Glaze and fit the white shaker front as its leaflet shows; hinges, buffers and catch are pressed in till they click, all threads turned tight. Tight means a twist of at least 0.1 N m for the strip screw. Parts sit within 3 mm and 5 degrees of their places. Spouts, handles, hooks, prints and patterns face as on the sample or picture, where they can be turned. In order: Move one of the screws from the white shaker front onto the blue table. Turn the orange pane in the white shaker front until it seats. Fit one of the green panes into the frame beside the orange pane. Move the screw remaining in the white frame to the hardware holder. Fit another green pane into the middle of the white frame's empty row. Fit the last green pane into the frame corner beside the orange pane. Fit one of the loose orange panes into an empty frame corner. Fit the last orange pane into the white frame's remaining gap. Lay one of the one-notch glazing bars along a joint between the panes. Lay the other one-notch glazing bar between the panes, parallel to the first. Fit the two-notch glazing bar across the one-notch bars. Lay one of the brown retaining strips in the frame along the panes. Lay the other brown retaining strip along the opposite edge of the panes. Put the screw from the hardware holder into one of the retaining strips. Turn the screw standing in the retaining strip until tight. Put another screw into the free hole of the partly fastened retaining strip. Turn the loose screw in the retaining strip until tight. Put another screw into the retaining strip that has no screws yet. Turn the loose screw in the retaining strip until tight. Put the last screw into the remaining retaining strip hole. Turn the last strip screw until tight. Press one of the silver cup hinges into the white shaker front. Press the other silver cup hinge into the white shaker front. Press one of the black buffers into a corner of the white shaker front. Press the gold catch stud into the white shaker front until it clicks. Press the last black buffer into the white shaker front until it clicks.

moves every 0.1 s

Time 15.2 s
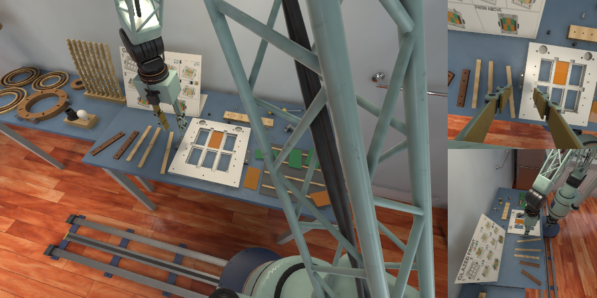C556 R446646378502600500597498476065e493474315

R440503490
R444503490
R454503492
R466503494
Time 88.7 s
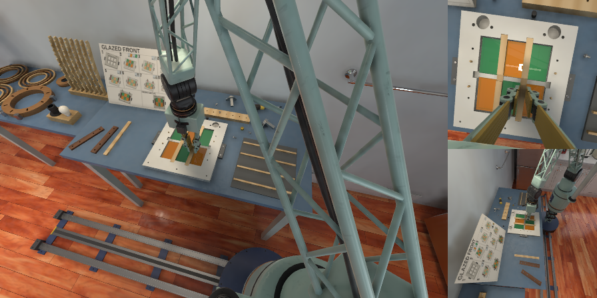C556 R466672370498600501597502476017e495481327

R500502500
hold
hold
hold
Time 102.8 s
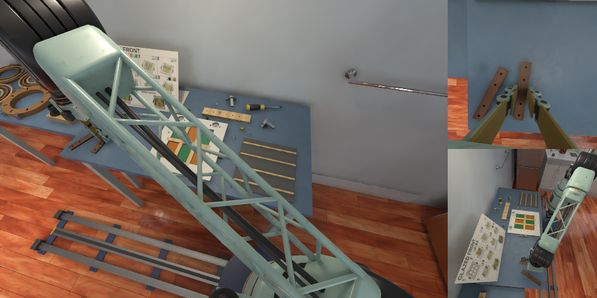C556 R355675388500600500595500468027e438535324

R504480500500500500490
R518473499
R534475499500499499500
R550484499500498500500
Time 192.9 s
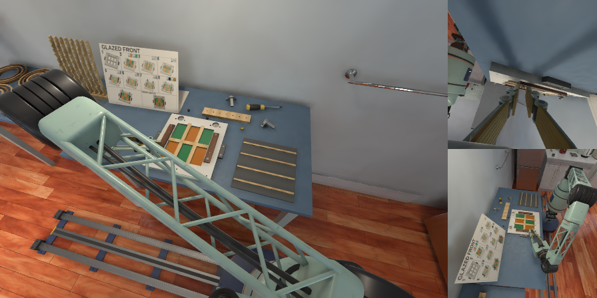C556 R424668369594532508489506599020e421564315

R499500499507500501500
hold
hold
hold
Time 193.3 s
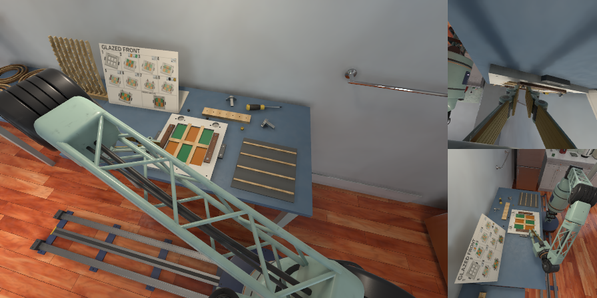C556 R424668369594533510489500599020e420563314

hold
R500500500500500500512
hold
hold
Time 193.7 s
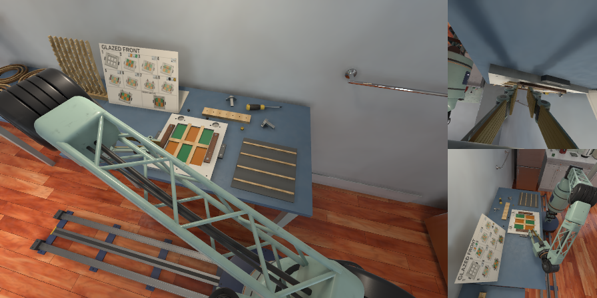C556 R424668369594533510489500599032e420563314

hold
R500499500500500501500
R501496500499499508500
R502494500498498516500
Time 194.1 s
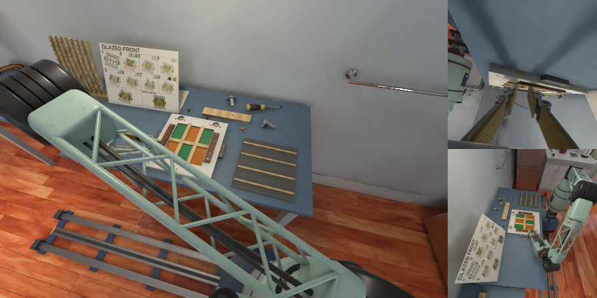C556 R425667369591539511488500599032e422558314

R502492500497497521500
R501495500497495522500
R501495499496493523500
R501495499495491523500
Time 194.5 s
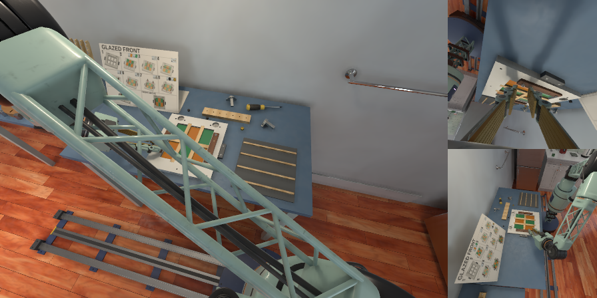C556 R425666369577562516480500598032e431530311

R501496500494489523500
R502498500492486523500
R502498500490483524500
R502499500489480524500
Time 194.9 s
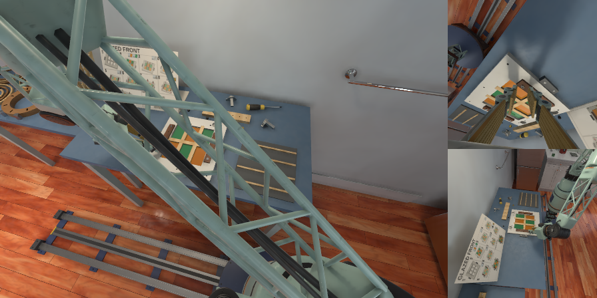C556 R426665369545587522456500590032e447504307

R502500500488479522500
R502502500487478520500
R501502502487480516500
R501502502488483512500
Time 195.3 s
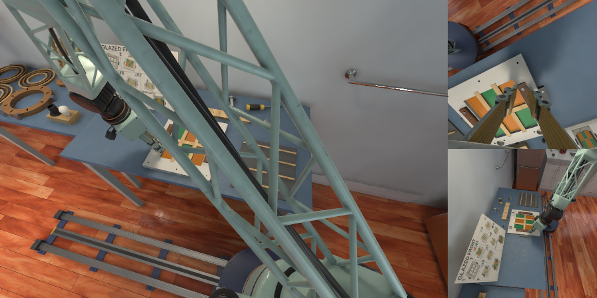C556 R427666369518597517432500573032e464489309

R500504502489484510500
R501504502490484509500
R501504502491486507500
R501505502491487506500
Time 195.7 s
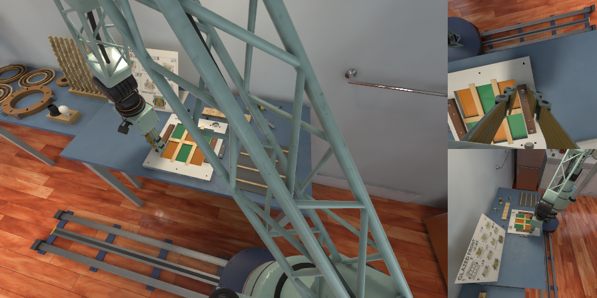C556 R427667369504600506417500555032e473487316

R500504501493491504500
hold
hold
hold
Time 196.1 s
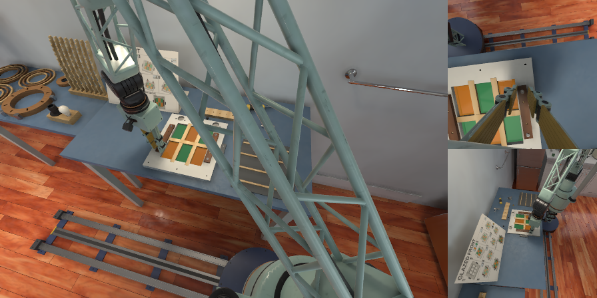C556 R428668370500600500413500549032e475488319

R500501500500500500469
R500501500500502500500
R500501500500515500500
R500500500500530500500
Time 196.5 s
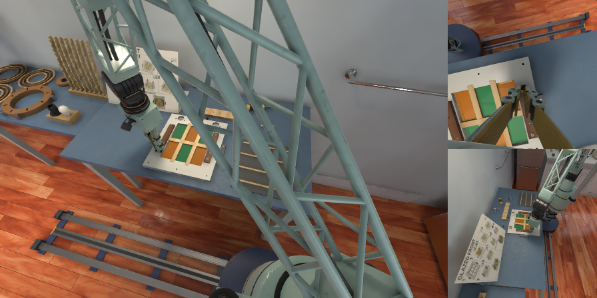C556 R428668370500600500417500556010e475488319

R500500500500536500500
R500500500500537500500
R500500500500537500500
R500500500500536500500
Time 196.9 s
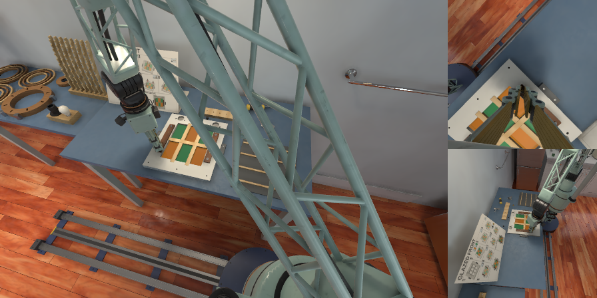C556 R428668370500600500466500594009e474488319

R500500500500536501500
R500500500500536501500
R500500500500537500500
R500500501500537500500
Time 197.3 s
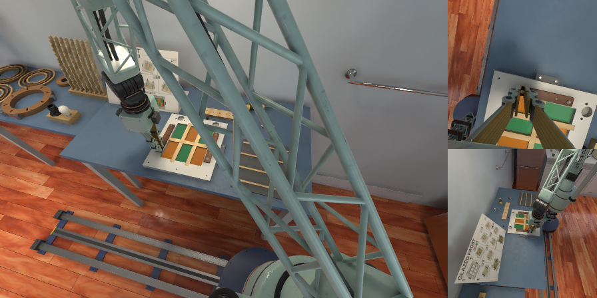C556 R428668369500600500522500598009e475488319

R500500501500536500500
R499500501500536500500
R499500501500537500500
R500500501500537501500
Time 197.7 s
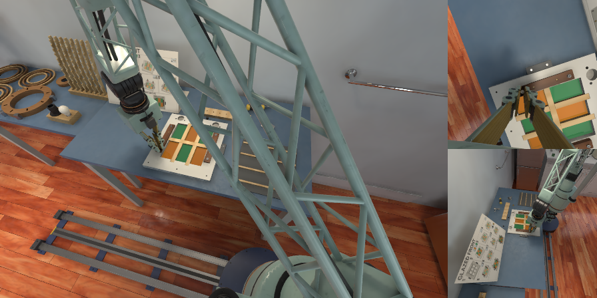C556 R428668369500600500570500571009e474488319

R500500501500536501500
R500500501500536500500
R500500501500536500500
R500500501500537500500
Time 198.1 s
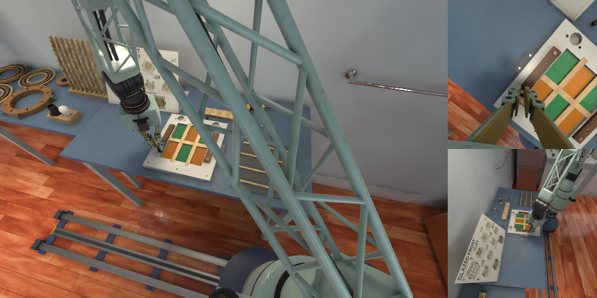C556 R428668369500600500597500524009e475488319

R500500501500537500500
R500500501501534500500
R500500501501521500500
R500500501500507500500
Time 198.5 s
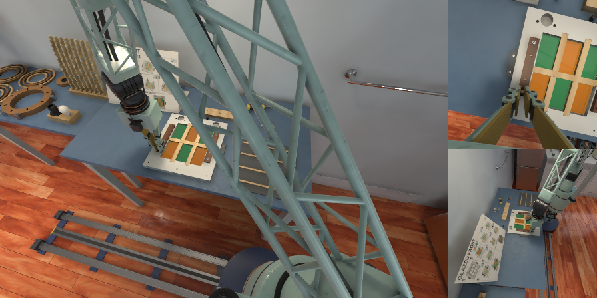C556 R427668369500600500599500484009e474488319

hold
hold
R500500501501500500510
R500500501501500500506
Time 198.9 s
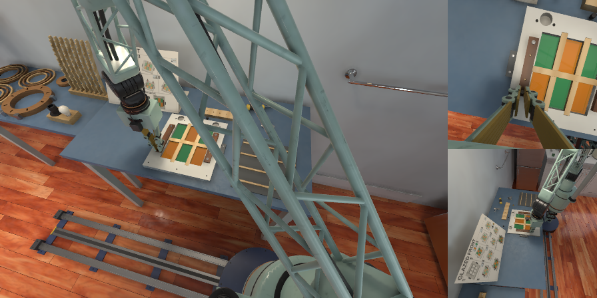C556 R427668369500600500599500484010e475488319

R500500501500499500500
hold
hold
hold
R501500500
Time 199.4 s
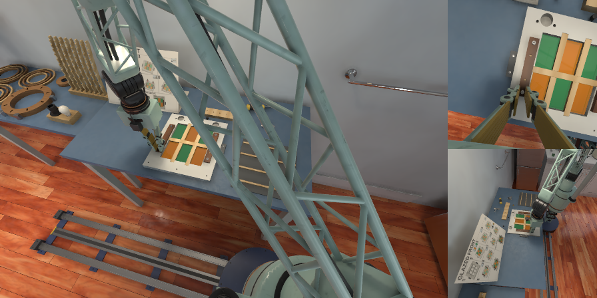C556 R427668370500600500599500484016e475488319

R503500499
R505501500
R505501506
R504501512
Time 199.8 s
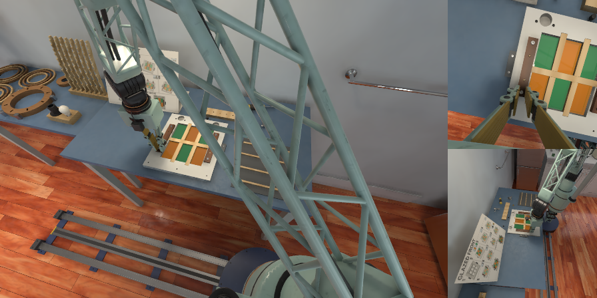C556 R429668370499600500599501485017e476488320

R499501512
R493501504
R490501489
R493501476
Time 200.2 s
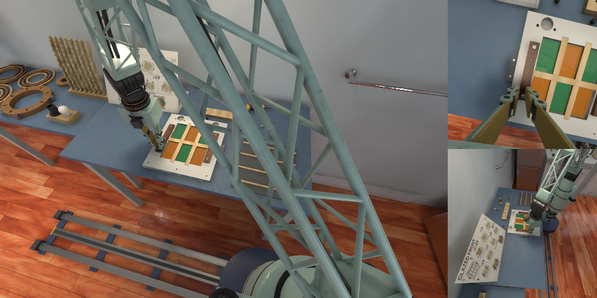C556 R427668372500600499599500484017e474489320

R500501479
R507501492
R509500511
R507501524
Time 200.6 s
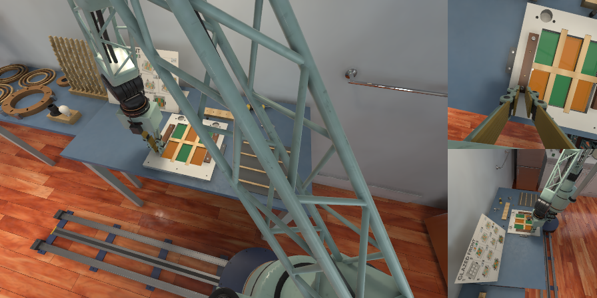C556 R428668368500600501599501485016e475487319

R500501521
R493501509
R491501490
R494501476
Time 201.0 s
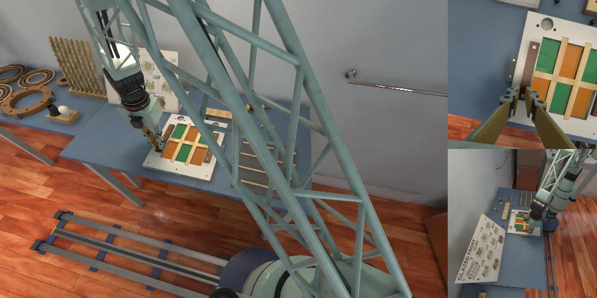C556 R427668372500600499599500485017e474489320

R500501478
R507501492
R509500512
R506501524
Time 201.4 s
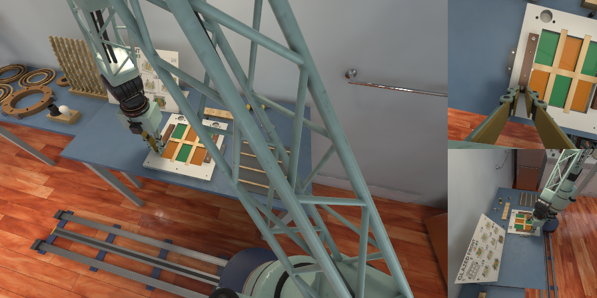C556 R428668367500600501599500485017e475487318

R500501520
R494501508
R491501489
R494501476
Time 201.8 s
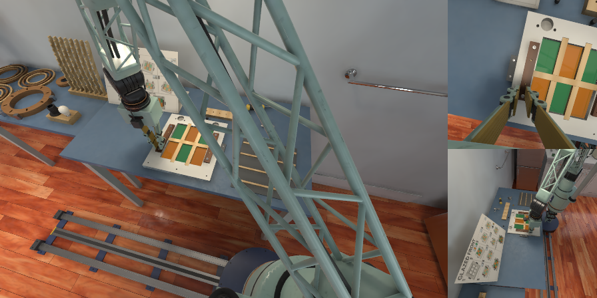C556 R427668371500600499599500485016e474489320

R500501478
R507501493
R509500511
R506501523
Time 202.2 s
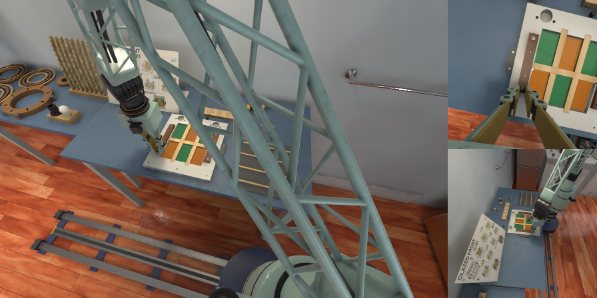C556 R428668368500600501599500485016e475487319

R500501520
R493501508
R490501489
R494501476
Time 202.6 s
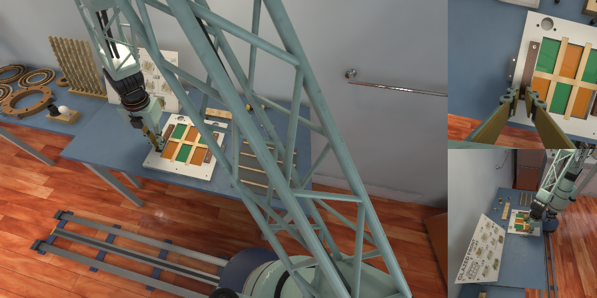C556 R427668371501600499599499485016e474489320

R500501479
R507501493
R509501512
R507501524
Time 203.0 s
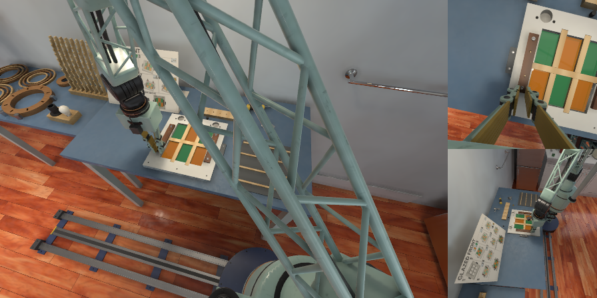C556 R428668368500600501599500485016e475487319

R500501520
R493501508
R490501489
R494501476
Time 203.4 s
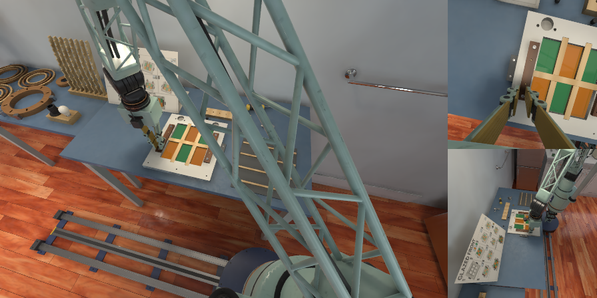C556 R427668371500600499599500485016e474489320

R500501478
R507501492
R509500511
R507501524
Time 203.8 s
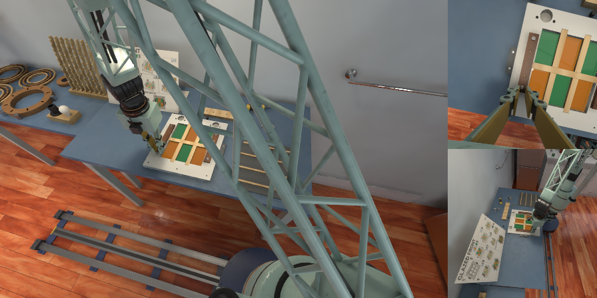C556 R428668367500600501599500485016e475487318

R500501521
R493501509
R490501490
R494501476
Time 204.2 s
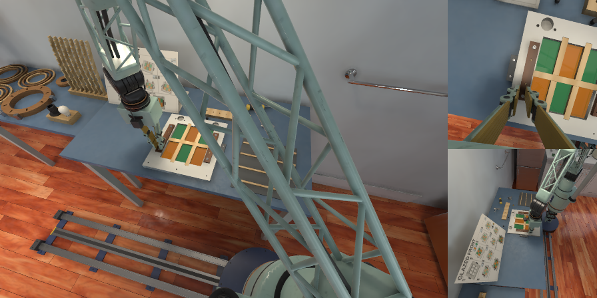C556 R427668373500600499599500485017e474489320

R500501478
R507501491
R509500511
R507501524
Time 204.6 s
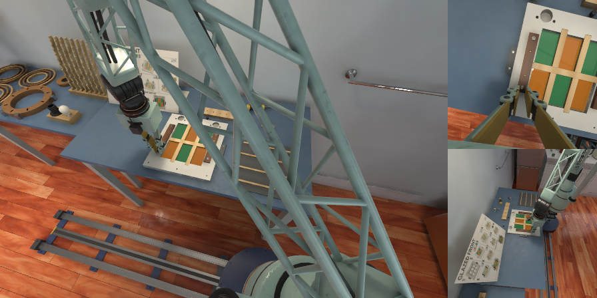C556 R428668367500600501599500485016e475487318

R500501521
R494501510
R492501496
R495501488
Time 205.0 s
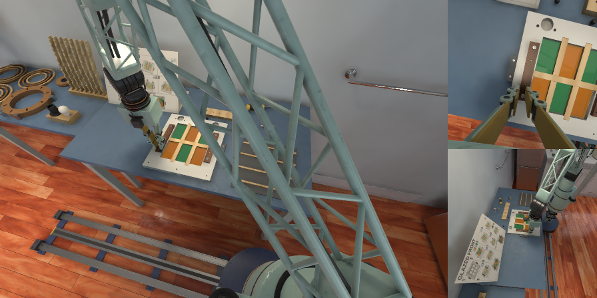C556 R427668372500600499599499485016e474489321

R499501490
R502501495
R503501498
hold
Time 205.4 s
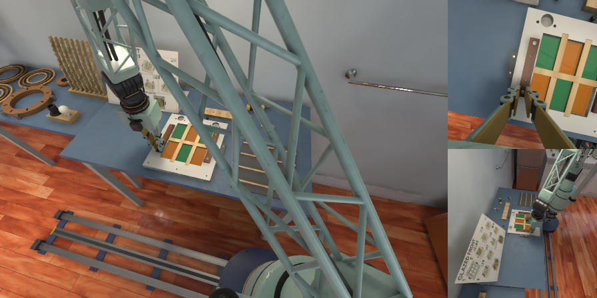C556 R427669370500600500599500485016e474488319

hold
hold
R500501500500500500485
hold
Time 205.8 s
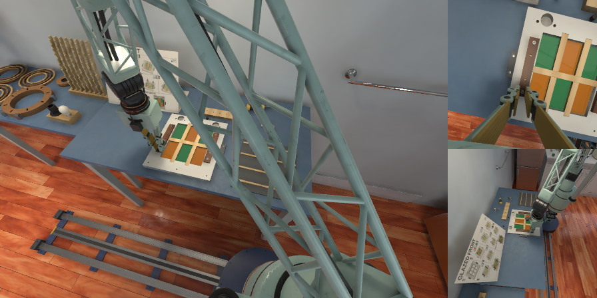C556 R427669370500600500599500485016e474488319

hold
hold
hold
hold
R500501500500510500500
